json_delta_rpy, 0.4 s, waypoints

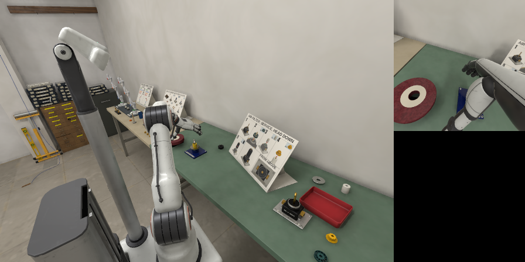R 439 658 116, 3 29 -96, 100 -9 0, 136, tips 21 -36 164, 30 165 166, 5 166 167, -18 167 161, -40 163 134. Base. Camera -22 -403 715, 42 79 -44, 86 -51 -10

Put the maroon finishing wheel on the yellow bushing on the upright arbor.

{"arm": {"position": {"x": -23.1, "y": 88.8, "z": -7.2}, "rotation": {"roll": 3.9, "pitch": 0.0, "yaw": 4.2}, "thumb": {"thumb_x": 0.2, "thumb_y": 0.7, "thumb_z": -0.9}, "index": {"index_x": 0.1, "index_y": -0.7, "index_z": 0.4}, "middle": {"middle_x": 0.0, "middle_y": -0.3, "middle_z": 0.3}, "ring": {"ring_x": -0.1, "ring_y": -0.6, "ring_z": 0.5}, "little": {"little_x": 0.5, "little_y": 0.0, "little_z": 0.2}}, "base": {"forward": -0.2, "left": 0.1, "turn_left": 0.0}}
